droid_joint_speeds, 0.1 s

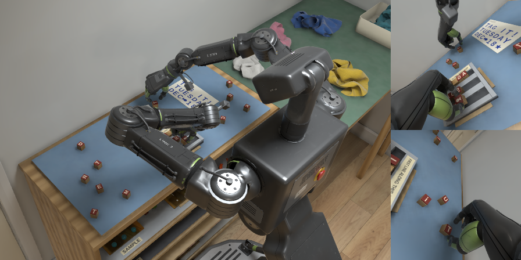R joints 97 19 -124 64 -52 27 133, 642 -77 58, 23 -9 -97, 39 92 0, 16, tips 15 25 124, 15 69 125, 6 44 75, -10 40 66, -21 39 60. L joints 98 14 -111 121 50 -84 115, 405 -7 81, 2 1 -100, -100 0 -2, 7, tips 16 -30 124, 16 -60 125, 7 -45 63, -10 -42 56, -22 -42 51. Torso joints 385. Base. Camera -299 727 1203, 46 -51 -73, -70 -71 6

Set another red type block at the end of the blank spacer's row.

[-0.07, -0.02, 0.01, -0.05, 0.00, -0.03, -0.04, 0.86, -0.002, 0.026, 0.000, 0.002, -0.043, 0.000, 0.000, 0.000, 0.000, 0.000, 0.000, 0.000, 0.000, 0.000, 0.000, -0.07, 0.00, 0.00, -0.09, 0.05, 0.02, -0.01, 1.00, 0.000, 0.000, 0.000, 0.000, 0.000, 0.000, 0.000, 0.000, 0.000, 0.000, 0.000, 0.000, 0.000, 0.000, 0.000, 0.000, 0.000, 0.000, 0.00]
